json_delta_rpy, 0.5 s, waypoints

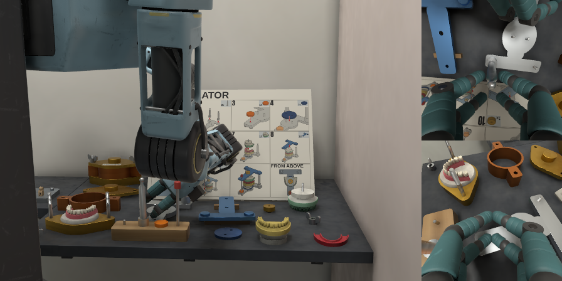R 312 95 40, -25 71 -66, 94 34 0, 0, tips 19 -5 131, 19 8 131, -19 6 129, -19 -7 129. L 449 123 93, 0 0 -100, -66 75 0, 17, tips 19 16 130, 19 -17 131, -19 -15 131, -19 15 130. Base. Camera -428 -743 398, 73 65 -19, 66 -75 -1

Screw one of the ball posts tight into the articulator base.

{"right": {"position": {"x": -1.2, "y": -0.3, "z": -6.2}, "rotation": {"roll": -0.2, "pitch": 0.2, "yaw": 0.0}, "thumb": {"thumb_x": 0.0, "thumb_y": 2.6, "thumb_z": -0.8}, "index": {"index_x": 0.0, "index_y": -3.4, "index_z": -1.8}, "middle": {"middle_x": 0.0, "middle_y": -1.2, "middle_z": -0.8}, "ring": {"ring_x": 0.0, "ring_y": 1.9, "ring_z": 0.1}}, "left": {"position": {"x": -15.9, "y": 6.5, "z": 0.2}, "rotation": {"roll": 0.1, "pitch": 0.1, "yaw": 53.2}, "grip": 0.16, "thumb": {"thumb_x": 0.0, "thumb_y": 1.0, "thumb_z": 1.0}, "index": {"index_x": 0.0, "index_y": -0.3, "index_z": -0.1}, "middle": {"middle_x": 0.0, "middle_y": -2.3, "middle_z": 0.6}, "ring": {"ring_x": 0.0, "ring_y": 1.2, "ring_z": 0.4}}, "base": {"forward": -0.2, "left": 0.0, "turn_left": 0.0}}
